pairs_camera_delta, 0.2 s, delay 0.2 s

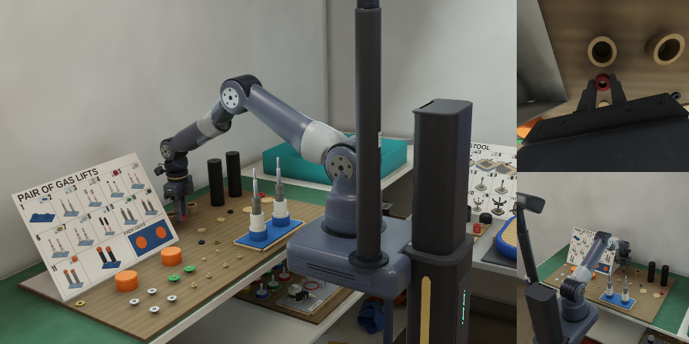R -245 138 1915, 6 95 32, 36 -32 88, 25. Base. Camera 1589, -6 -95 -31

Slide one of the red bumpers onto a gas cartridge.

position x=+5 y=-102 z=-41 rotation rx=-0.2 ry=+1.4 rz=+0.1 grip=-25 | base forward=+0 left=+0 turn_left=+0.0
